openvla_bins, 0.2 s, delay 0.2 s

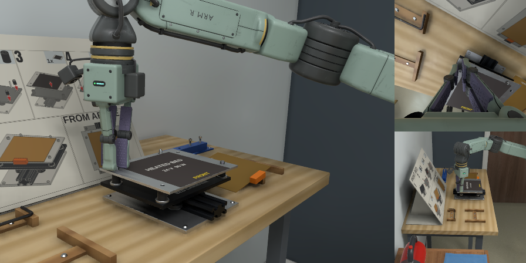R -134 42 611, -5 97 22, 23 -20 95, 7. Base. Camera 259, 5 -98 -21

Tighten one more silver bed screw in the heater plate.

128 129 126 132 51 111 46 128 128 128
